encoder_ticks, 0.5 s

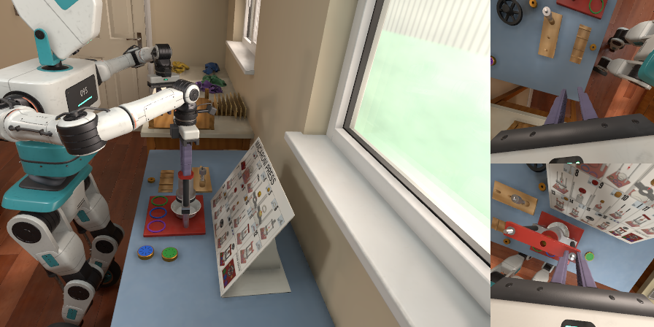R joints 100 30 -88 83 -82 98 29, 514 -149 255, -1 0 -100, 42 -91 -1, 19. L joints 102 73 -81 125 -75 105 -1, 339 310 268, 0 0 -100, -82 -57 0, 28. Torso joints 374. Base. Camera 671 -1016 786, 3 87 -49, 100 1 9
3185,2387,1050,2990,1117,3166,2376,19,3207,2882,1132,3473,1196,3242,2040,28,374,0,0,2048

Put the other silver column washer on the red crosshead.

3184,2387,1050,2991,1116,3165,2376,34,3207,2881,1132,3473,1196,3242,2040,28,374,0,0,2048
